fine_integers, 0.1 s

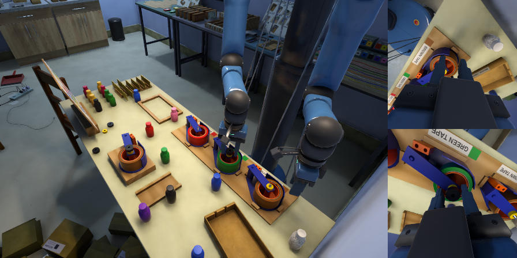R 364 90 82, 0 0 -100, -59 81 0, 38. L 347 345 123, 0 0 -100, 87 50 0, 29. Base. Camera 828 456 694, -47 -59 -66, -78 62 0
36393,8982,8211,9700,-29876,65,3772,34677,34509,12315,15731,27193,73,2939,0,0,0

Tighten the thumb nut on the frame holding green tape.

36406,8977,8285,9712,-29871,65,0,34677,34499,12318,15733,27203,74,2939,5,-3,-1
